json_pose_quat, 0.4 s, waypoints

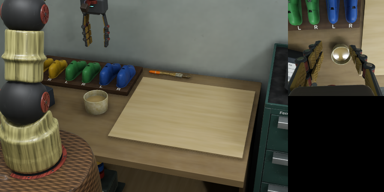R 676 49 1026, 0 0 -100, -1 -100 0, 60. Base. Camera -885 -600 1822, 81 24 -53, 27 -96 -2
{"arm": {"position": [0.676, 0.049, 1.026], "rotation": [0.001, -1.000, 0.007, -0.001], "gripper": 0.060}, "base": [0.000, 0.000, 0.000]}

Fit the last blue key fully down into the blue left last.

{"done": true}
